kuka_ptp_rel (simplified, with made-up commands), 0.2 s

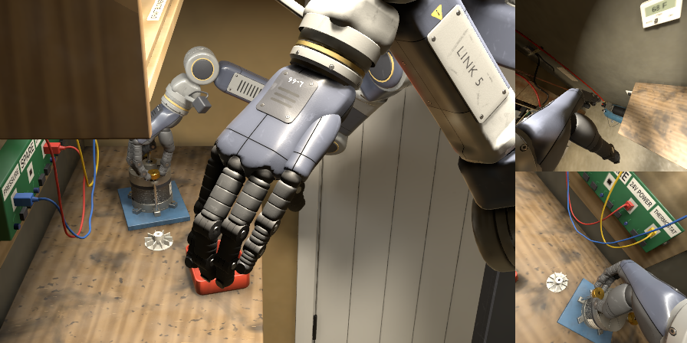R joints 83 46 -50 91 47 -82 -12, 451 -503 978, 0 0 -100, 99 -14 0, 15, tips 15 31 124, 24 61 125, 6 61 125, -10 43 56, -22 42 51. L joints 23 104 -28 51 33 -109 27, 626 279 1353, 4 -8 -100, -93 -36 -1, 96, tips 15 12 123, 21 -106 124, 4 -106 125, -13 -107 122, -28 -104 102. Torso joints 632. Base. Camera 851 721 1678, -40 -78 -48, -89 46 0

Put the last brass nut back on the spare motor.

R: PTP_REL {A1 -2.06, A2 -2.70, A3 -0.38, A4 4.45, A5 -13.06, A6 -1.65, A7 17.68}
R: GRIP(0.9)
R: SET_thumb({thumb_x -0.3, thumb_y -2.0, thumb_z 0.0})
R: SET_index({index_x 0.0, index_y 1.0, index_z 0.0})
